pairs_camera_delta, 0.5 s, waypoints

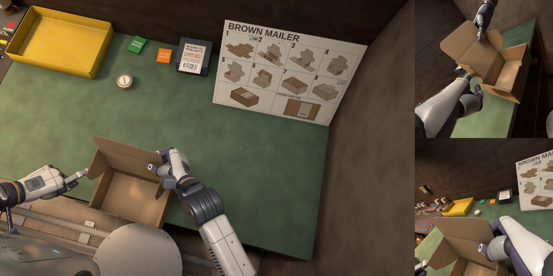R -154 68 809, -82 7 56, 22 -88 42, 0, tips 17 40 124, 22 52 126, 3 52 124, -12 50 121, -27 49 109. L -403 147 870, 12 24 96, -82 58 -5, 0, tips 26 -84 87, 18 -143 96, 5 -40 64, -10 -38 58, -21 -38 54. Base. Camera 1871, 1 -33 -94

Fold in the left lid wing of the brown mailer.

R: position x=+0 y=+3 z=+5 rotation rx=-0.8 ry=+0.2 rz=-0.1 thumb thumb_x=+2 thumb_y=+35 thumb_z=-19 index index_x=-3 index_y=-23 index_z=-12 middle middle_x=+2 middle_y=-8 middle_z=-5 ring ring_x=+0 ring_y=-5 ring_z=-2 little little_x=+0 little_y=-1 little_z=-1 | L: position x=+4 y=+0 z=+0 rotation rx=-0.3 ry=+0.6 rz=+2.8 thumb thumb_x=+0 thumb_y=+0 thumb_z=+0 index index_x=+15 index_y=+5 index_z=+6 middle middle_x=+0 middle_y=+0 middle_z=+0 ring ring_x=+0 ring_y=+0 ring_z=+0 little little_x=+0 little_y=+0 little_z=+0 | base forward=+0 left=+0 turn_left=+0.0
